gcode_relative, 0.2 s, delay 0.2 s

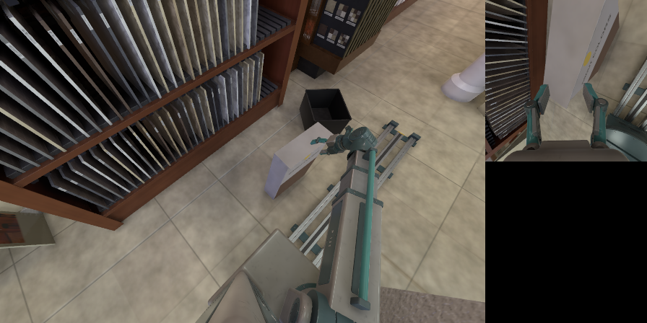R 608 333 651, 1 54 -84, 20 -83 -52, 60. Base. Camera 0 218 1421, 33 35 -88, 73 -68 0

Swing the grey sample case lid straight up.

G91 G1 X2.3 Y0.6 Z-5.3 A0.3 B1.1 C-1.1 S59.8
